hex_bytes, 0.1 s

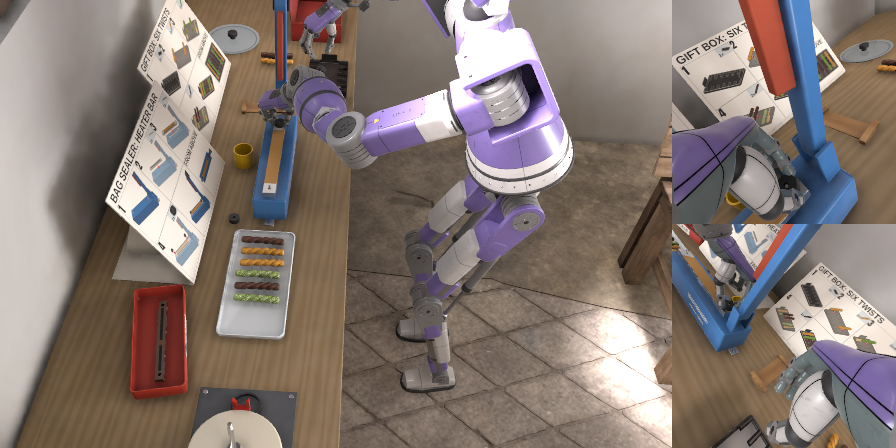R -9 1109 1698, 0 100 0, -92 0 -38, 34, tips 16 22 124, 24 71 125, 6 71 125, -10 40 66. L -114 1171 1454, 6 99 15, 92 1 -39, 17, tips 20 -27 125, 24 -58 125, 6 -60 125, -10 -43 56. Base. Camera 2032, 3 74 68, 100 -4 0

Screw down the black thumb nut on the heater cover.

800800800800800800A5B800800800800800800800800800800800800800800800800800800CEE8048128017FF7EF8018077F3801800800800800800800
